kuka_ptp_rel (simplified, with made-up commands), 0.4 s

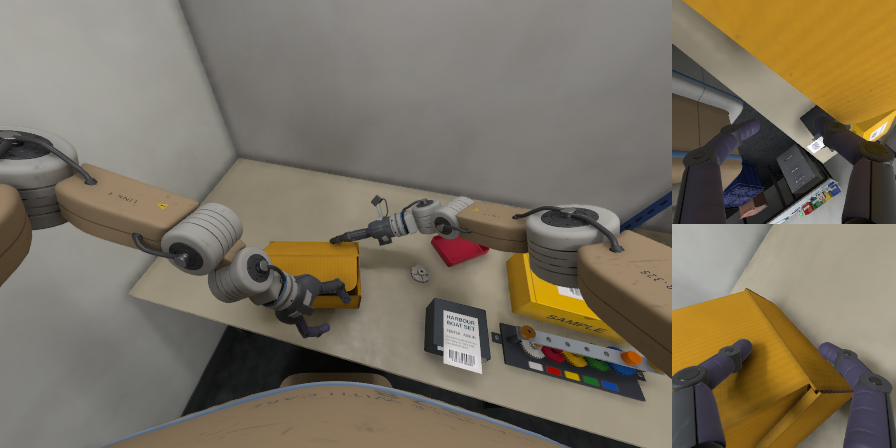R joints 64 13 -111 44 -6 42 -155, 483 -16 94, 5 87 -49, 53 -44 -72, 66, tips 0 -40 146, 0 43 147. L joints 85 19 -115 122 -34 -24 -49, 263 5 144, 4 -55 -84, 68 -60 43, 53, tips 0 37 147, 0 -32 146. Torso joints 598. Base. Head 0 52. Camera 93 0 661, 62 0 -79, 0 -100 0

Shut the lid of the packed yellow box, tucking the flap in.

R: PTP_REL {A1 -0.49, A2 -0.55, A3 -0.05, A4 -1.23, A5 0.18, A6 0.54, A7 -0.15}
R: GRIP(80.2)
R: SET_index({index_x 0.0, index_y -15.9, index_z 2.0})
L: PTP_REL {A1 13.26, A2 -7.41, A3 4.81, A4 6.19, A5 -13.18, A6 -0.44, A7 22.40}
L: GRIP(49.6)
L: SET_thumb({thumb_x 0.0, thumb_y -1.9, thumb_z -1.2})
SET_torso({t1 3.0})
